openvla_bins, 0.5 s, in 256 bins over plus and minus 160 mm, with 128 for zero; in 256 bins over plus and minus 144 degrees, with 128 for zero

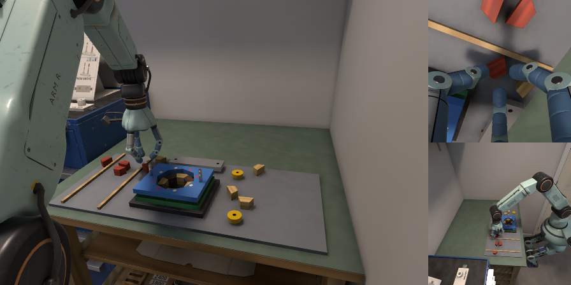R -207 38 810, 4 92 40, 42 -38 82, 28, tips 0 -23 146, 19 11 146, -18 11 146. Base. Camera 417, -4 -91 -41

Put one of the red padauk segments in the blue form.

130 143 135 128 128 128 50 128 130 128 126 127 128 130 127 128 128 128 128
